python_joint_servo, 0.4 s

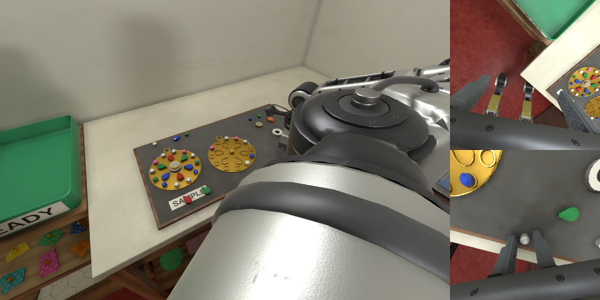R joints 84 130 -112 118 80 -64 -11, 121 -531 806, 0 0 -100, 0 -100 0, 26. L joints 110 6 -86 70 -73 102 -114, 462 -13 1089, 0 0 -100, 0 -100 0, 110. Torso joints 378. Base. Head -60 45. Camera 81 -70 1253, 35 -61 -71, -87 -50 0
right.servo_j([1.462, 2.270, -1.962, 2.054, 1.402, -1.122, -0.193])
right.gripper.move(0.026)
left.servo_j([1.914, 0.113, -1.509, 1.221, -1.279, 1.777, -1.992])
left.gripper.move(0.110)
torso.move(0.378)
base.move(0.000, 0.000, 0.000)
head.move(-1.047, 0.787)

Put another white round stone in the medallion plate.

right.gripper.move(0.000)
head.move(-1.045, 0.787)
